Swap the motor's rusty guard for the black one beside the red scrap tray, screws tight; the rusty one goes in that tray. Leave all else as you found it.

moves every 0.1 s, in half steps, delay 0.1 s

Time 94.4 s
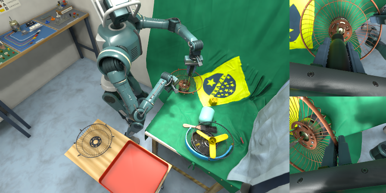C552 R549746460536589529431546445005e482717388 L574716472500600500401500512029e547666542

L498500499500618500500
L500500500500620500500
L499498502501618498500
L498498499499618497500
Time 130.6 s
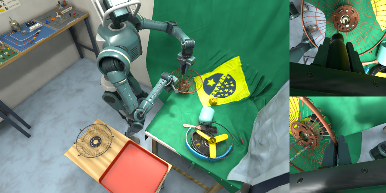C552 R549747460536589529431546445005e482716388 L563717479500600500583500444029e544676550

L498504499500438500500
L498504499500478500500
L500504500
hold
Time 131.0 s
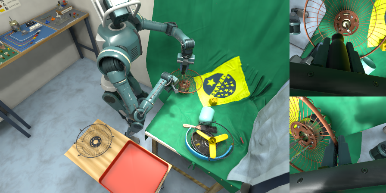C552 R549747460536589529431546445005e482716388 L563717478500600500598500480029e544678549

L500504500500506500500
L500496500500536500500
L500490500498572499500
L500490500498600499500
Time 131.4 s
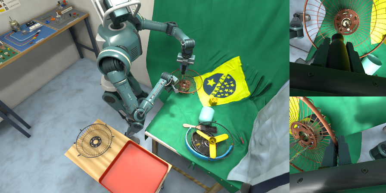C552 R549747460536589529431546445005e482716388 L563717478500600500593500462029e544677549

L498496499500612500500
L500498500500616500500
L500498500499618497500
L500500500499618497500
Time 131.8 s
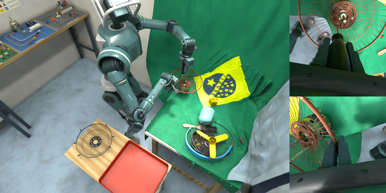C552 R549747460536589529431546445005e482716388 L563716478499600500533500406029e545673550

L498498499500620500500
L498500499500618500500
L500500500499618497500
L500498500499618497500
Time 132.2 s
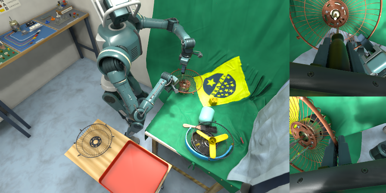C552 R549746460536589529431546445005e482716388 L563716478500600500447500415029e546670551

L498498499500618500500
L500500500500618500500
L500500500498618499500
L500498500498618499500
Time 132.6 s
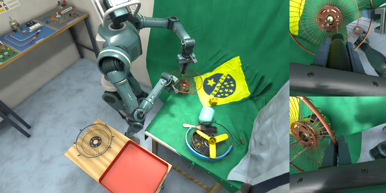C552 R549746460536589529431546445005e482716388 L563716478500600500401500488029e546668551

L497500501501618498500
L499500502501618498500
L500498500500618500500
L500498500500618500500
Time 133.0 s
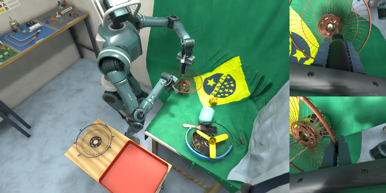C552 R549746460536589529431546445005e482716388 L563716478500600500429500571029e546666552

L500500500498618499500
L500500500498620499500
L500500500501618498500
L500500500501612498500
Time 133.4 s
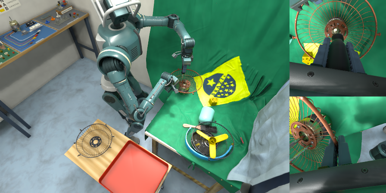C552 R549746460536589529431546445005e482716388 L563716478500600499511500599029e546664552

L500504500500594500500
L499508502500518500500
L500510500500436500500
L498508499500396500500
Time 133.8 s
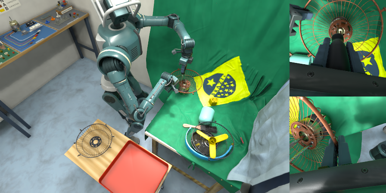C552 R549746460536589529431546445005e482716388 L563717479500600500545500589029e546664552

L498506499500384500500
L500506500499382502500
L500506500499382502500
L500506500502380501500
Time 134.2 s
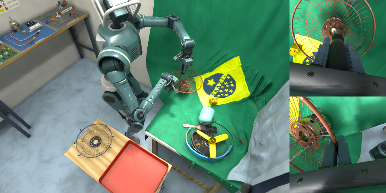C552 R549747460536589529431546445005e482716388 L563717478500600500462500593029e546665552

L500506500502380501500
L500506500499378502500
L500506500500380500500
L500506500500382500500
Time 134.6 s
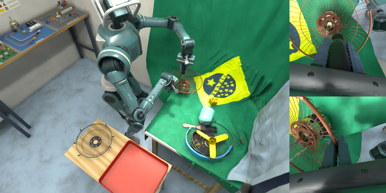C552 R549747460536589529431546445005e482716388 L563717478500600500404500528029e546667551

L500506500499382502500
L499506502499380502500
L500506500500380500500
L500506500501380503500
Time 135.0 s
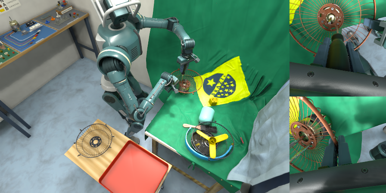C552 R549746460536589529431546445005e482716388 L563717478500600500418500442029e546669551

L500506500501380503500
L497506501500380500500
L497506501500380500500
L500506500499382502500
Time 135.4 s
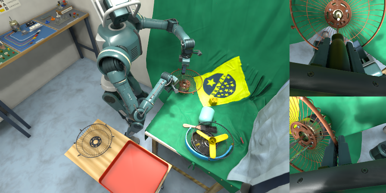C552 R549746460536589529431546445005e482716388 L563717478500600500494500400029e545672551

L500506500501380503500
L500506500501380503500
L498506499499382502500e499504502
L497504501500394500500
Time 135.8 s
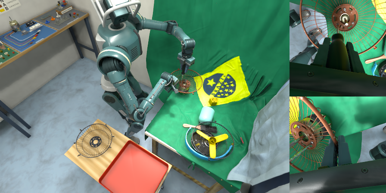C552 R549746460536589529431546445005e482716388 L563717478500600500574500433029e545675550

L498502499500412500500
L500502500499446502500
hold
hold
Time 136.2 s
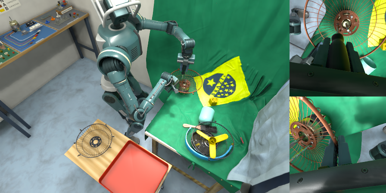C552 R549747460536589529431546445005e482717388 L563717479500600500598500480029e544675550

hold
L498496499500536500500
L498490499500576500500
L500490500498600499500
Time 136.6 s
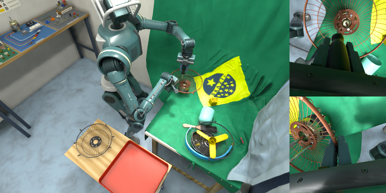C552 R549747460536589529431546445005e482717388 L563716478500600500592500462029e545675550

L500496500499612497500
L500498500499616497500
L500500500500618500500
L500500500500618500500
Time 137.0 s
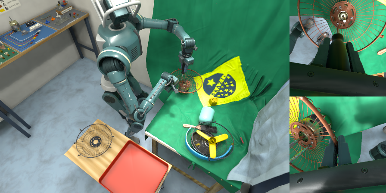C552 R549746460536589529431546445005e482717388 L563716479500600500533500406029e545672551

L499498497499618497500
L498498499499618497500
L500500500500618500500
L500500500500618500500
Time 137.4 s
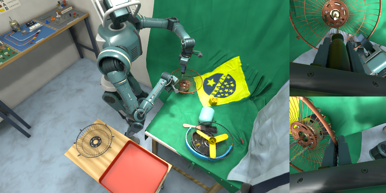C552 R549746460536589529431546445005e482717388 L563716478500600500446500416029e546669551

L498498499498618499500
L498498499499618497500
L500500500501618498500
L500500500500618500500
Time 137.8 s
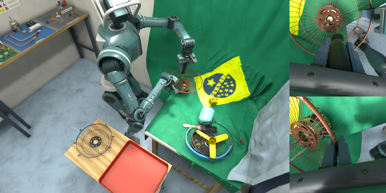C552 R549746460536589529431546445005e482717388 L563716478500600500401500489029e546667551

L500500500500618500500
L499500502498618499500
L499498502498618499500
L499498502501618498500
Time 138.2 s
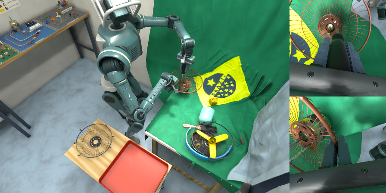C552 R549746460536589529431546445005e482717388 L563716478500600500429500571029e546665552

L500498500501618498500
L500500500500618500500
L500500500500618500500
L500502500498612499500
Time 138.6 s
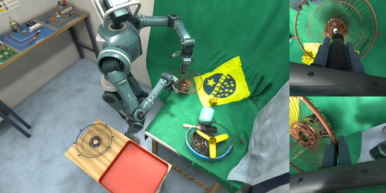C552 R549746460536589529431546445005e482717388 L563716479500600500511500599029e546663552

L500504500498594499500
L500508500500518500500
L498510499502436501500
L498508499502396501500
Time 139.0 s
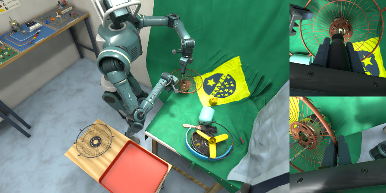C552 R549746460536589529431546445005e482717388 L563717479500600500545500589029e546663552

L498506499500384500500
L500506500500382500500
L500506500499380502500
L500506500499380502500
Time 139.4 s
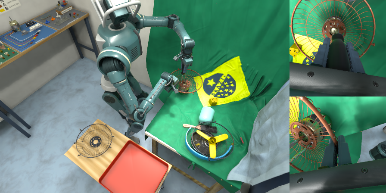C552 R549746460536589529431546445005e482717388 L563717478500600500462500593029e546665552

L500506500500380500500
L500506500500380500500
L500506500500380500500
L500506500499380502500
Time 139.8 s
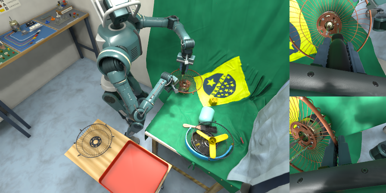C552 R549746460536589529431546445005e482717388 L563717478500600500404500528029e546666551

L500506500499380502500
L500506500500380500500
L500506500500380500500
L499506502499380502500
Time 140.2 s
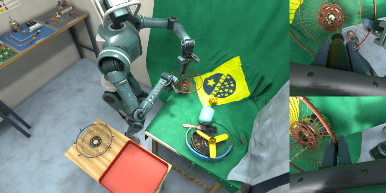C552 R549746460536589529431546445005e482717388 L563717478500600500418500443029e546668551

L499506502499380502500
L500506500501380503500
L498506499501380503500
L498506499500380500500
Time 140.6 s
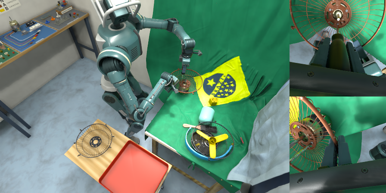C552 R549747460536589529431546445005e482717388 L563717478500600500494500400029e545671551

L497506501500380500500
L500506500499380502500
L500506500499382502500
L500504500499394502500
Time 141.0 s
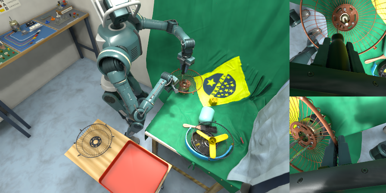C552 R549746460536589529431546445005e482717388 L563717479500600500574500433029e545674550

L498502499500412500500
L498502499500448500500
L500502500500482500500
hold
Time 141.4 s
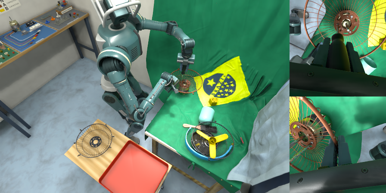C552 R549746460536589529431546445005e482717388 L563717479500600500598500479029e544676550

hold
L500496500500536500500
L500490500498574499500
L500490500498598499500
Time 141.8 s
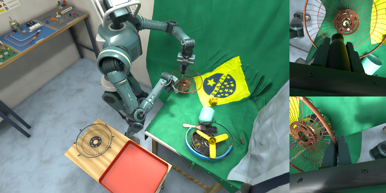C552 R549746460536589529431546445005e482717388 L563716479500600500592500461029e544675550

L498496499500612500500
L500500500501618498500
L501498498499618497500
L498498499498618499500
